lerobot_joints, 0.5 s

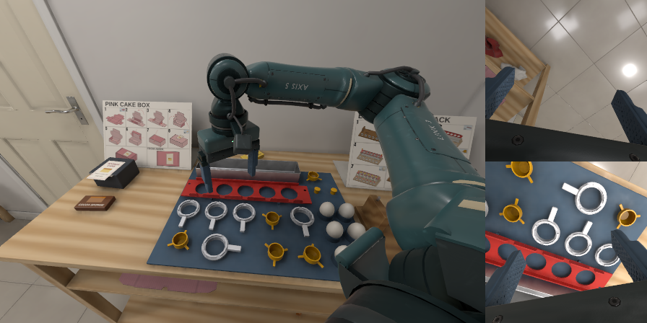R joints 110 49 -91 117 -72 97 -111, 380 -178 247, 0 0 -100, 0 100 0, 97. L joints 45 103 -38 113 102 -94 15, 314 475 207, 0 0 -100, 0 100 0, 110. Torso joints 385. Base. Head -31 35. Camera 105 -44 509, 70 -41 -58, -51 -86 0
{"right_j1.pos": 109.7, "right_j2.pos": 48.8, "right_j3.pos": -90.6, "right_j4.pos": 116.9, "right_j5.pos": -71.9, "right_j6.pos": 96.7, "right_j7.pos": -110.8, "right_grip.pos": 88, "left_j1.pos": 44.9, "left_j2.pos": 103.0, "left_j3.pos": -37.5, "left_j4.pos": 113.4, "left_j5.pos": 101.7, "left_j6.pos": -93.7, "left_j7.pos": 15.2, "left_grip.pos": 100, "t1.pos": 384.7, "forward.pos": 0.0, "left.pos": 0.0, "turn_left.pos": 0.0, "pan.pos": -30.5, "tilt.pos": 35.4}

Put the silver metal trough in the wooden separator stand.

{"right_j1.pos": 106.8, "right_j2.pos": 58.0, "right_j3.pos": -93.3, "right_j4.pos": 111.9, "right_j5.pos": -77.6, "right_j6.pos": 96.7, "right_j7.pos": -102.7, "right_grip.pos": 88, "left_j1.pos": 44.9, "left_j2.pos": 103.1, "left_j3.pos": -37.5, "left_j4.pos": 113.4, "left_j5.pos": 101.7, "left_j6.pos": -93.7, "left_j7.pos": 15.2, "left_grip.pos": 100, "t1.pos": 384.7, "forward.pos": 0.0, "left.pos": 0.0, "turn_left.pos": 0.0, "pan.pos": -30.5, "tilt.pos": 35.5}
